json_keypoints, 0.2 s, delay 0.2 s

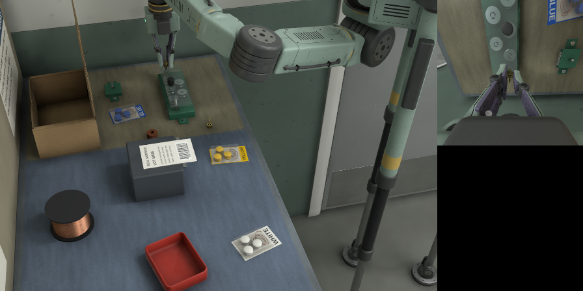R 727 75 74, 0 0 -100, 88 47 0, 11. Base. Camera 213 1277 895, 22 -72 -66, -96 -29 0
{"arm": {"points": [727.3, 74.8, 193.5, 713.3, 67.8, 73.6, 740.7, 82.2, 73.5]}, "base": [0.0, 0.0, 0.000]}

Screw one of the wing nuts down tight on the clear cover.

{"arm": {"points": [727.5, 75.2, 188.3, 714.7, 68.9, 68.4, 739.2, 81.7, 68.3]}}
